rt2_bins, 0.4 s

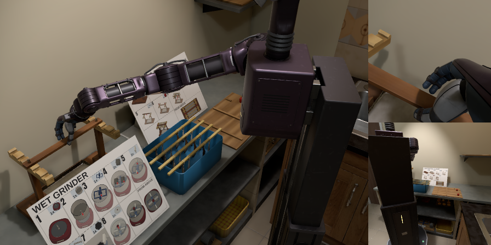R 701 -28 258, 13 25 -96, 84 -54 -2, 32, tips 12 16 105, 20 60 106, 5 61 106, -8 35 49, -19 34 45. Base. Camera 167 907 1079, 11 -79 -60, -99 -14 1

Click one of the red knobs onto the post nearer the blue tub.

0 125 125 148 128 128 126 152 128 127 129 128 129 128 128 128 128 128 128 129 128 128 130 128 128 128
